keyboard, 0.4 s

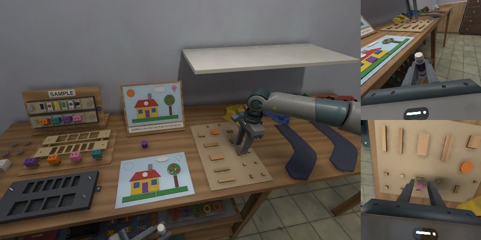R 287 563 489, -1 100 -1, -16 0 99, 46. L -57 631 174, 70 42 58, 64 0 -77, 27. Base. Head -12 39. Camera 1407, 0 63 78, 100 0 0

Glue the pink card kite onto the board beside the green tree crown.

R> d12 f1 w1 L> x26
